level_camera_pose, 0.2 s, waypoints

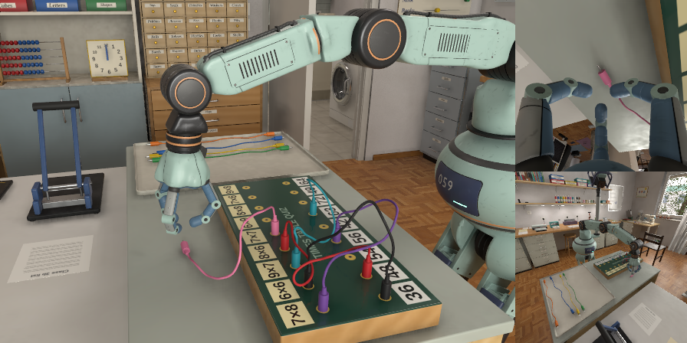R -139 383 699, -9 100 -3, 74 5 -67, 27, tips 0 -22 132, 19 11 133, -18 11 133. Base. Camera 436, 0 37 93, 100 0 0
R465596425491600497574505433027t500500500i500500500m500500500 B500500500

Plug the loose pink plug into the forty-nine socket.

R465597425490600497574505432028t500499500m499500500
